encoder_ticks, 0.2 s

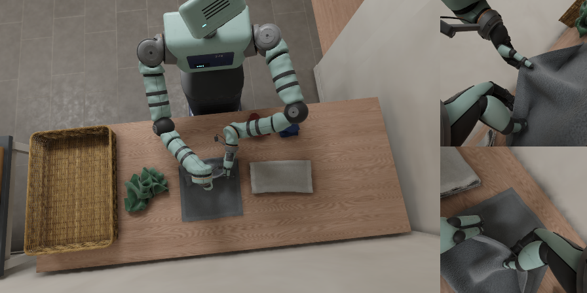R joints 67 13 -24 67 80 -132 82, 578 -65 74, -47 -2 -88, 88 4 -47, 0, tips 13 31 106, 18 43 106, 4 42 106. L joints 88 37 -104 106 24 -84 141, 557 21 37, 49 -10 -87, -85 17 -50, 25, tips 13 -20 105, 18 -56 106, 4 -58 105. Torso joints 213. Base. Camera 659 -4 1186, -20 1 -98, 10 99 -1
2810,2196,1780,2815,2956,543,2982,0,13,31,106,18,43,106,4,42,106,3051,2463,860,3252,2326,1088,3657,25,13,-20,105,18,-56,106,4,-58,105,213,0,0,2048

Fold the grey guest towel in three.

2810,2196,1780,2815,2956,543,2982,0,14,51,98,16,31,100,4,35,102,3055,2468,857,3255,2328,1102,3650,16,13,-25,105,18,-52,106,4,-53,105,213,0,0,2048
